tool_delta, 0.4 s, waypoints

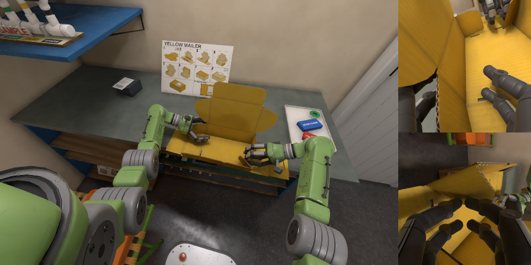R 208 616 378, -79 57 21, -56 -82 15, 2, tips 18 -10 147, 18 8 145, -18 10 147, -18 -10 147. L 43 623 527, 93 34 -14, -26 35 -90, 50, tips 18 33 147, 18 -33 146, -18 -33 147, -18 33 147. Base. Head 14 50. Camera 1463, 0 77 64, 100 0 0

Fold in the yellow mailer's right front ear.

R513508517500500500503t500501500i500503502m500499500r500500499 L495505504500500500496t500500500i500503499m500500500r500511502 B500500500 E499500
